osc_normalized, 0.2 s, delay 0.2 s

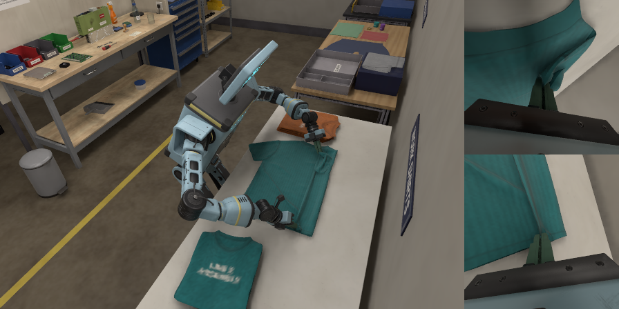R 564 -274 829, 55 44 -71, 81 -4 59, 2. L 536 288 833, 51 -53 -67, 81 4 59, 2. Base. Camera 753 -1192 2013, -36 68 -64, 90 44 -3

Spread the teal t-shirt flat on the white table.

[0.000, 0.000, 0.000, 0.000, 0.000, 0.000, 1.00, 0.003, 0.000, 0.000, -0.005, -0.005, 0.000, 1.00, 0.000, 0.000, 0.000]
